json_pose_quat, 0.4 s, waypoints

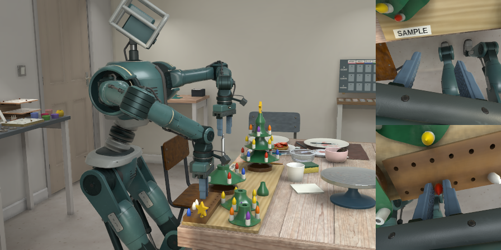R 380 -218 43, 0 0 -100, 1 -100 0, 16. L 356 173 184, 0 0 -100, -33 -94 0, 55. Base. Camera 787 -1558 535, -32 93 -18, 95 32 -2
{"right": {"position": [0.380, -0.218, 0.043], "rotation": [0.002, -1.000, -0.006, -0.002], "gripper": 0.016}, "left": {"position": [0.356, 0.173, 0.184], "rotation": [0.001, 0.986, -0.168, -0.002], "gripper": 0.055}, "base": [0.000, 0.000, 0.000]}

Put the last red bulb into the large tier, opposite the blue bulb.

{"right": {"gripper": 0.008}, "left": {"position": [0.356, 0.173, 0.185], "rotation": [0.001, 0.985, -0.170, 0.004]}}
